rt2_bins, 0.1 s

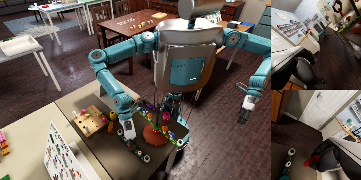R 499 -368 934, 0 0 -100, 99 14 0, 13, tips 15 31 124, 21 58 126, 4 59 125. L 400 251 926, 21 -14 -97, -79 56 -26, 59, tips 15 -10 124, 21 -83 125, 4 -84 125. Base. Camera 884 -348 1628, -74 2 -67, 6 100 -3

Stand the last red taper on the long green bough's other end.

0 127 139 131 128 128 135 255 127 128 129 128 128 128 128 129 128 128 128 128 128 128 128 99 128 128 128 128 128 128 128 128 128 128 128 128
